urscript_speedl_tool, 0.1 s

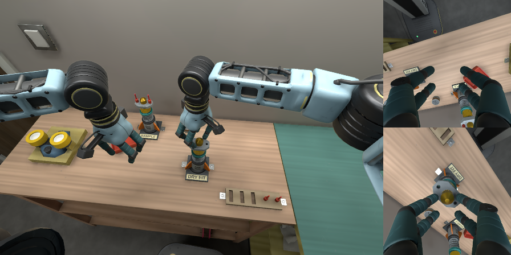R 12 455 315, 0 100 0, -74 0 -67, 30, tips 18 -23 131, 19 24 131, -19 22 131, -19 -23 131. L -182 426 249, 0 100 0, -93 0 38, 46, tips 19 31 131, 19 -31 131, -19 -31 131, -19 31 131. Base. Camera 1482, 0 79 61, 100 0 0

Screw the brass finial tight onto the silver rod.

speedl(in_tool([0.006, 0.044, 0.000, 0.03, -0.02, -2.23]), a=5) # right
rq_move(184) # right
set_thumb([0.000, 0.000, 0.000]) # right
set_index([0.000, 0.000, 0.000]) # right
set_middle([0.000, 0.000, 0.000]) # right
set_ring([0.000, 0.000, 0.000]) # right
speedl(in_tool([0.000, 0.000, 0.000, 0.00, 0.00, 0.00]), a=5) # left
rq_move(151) # left
set_thumb([0.000, 0.000, 0.000]) # left
set_index([0.000, 0.000, 0.000]) # left
set_middle([0.000, 0.000, 0.000]) # left
set_ring([0.000, 0.000, 0.000]) # left
set_base([0.000, 0.000, 0.00])
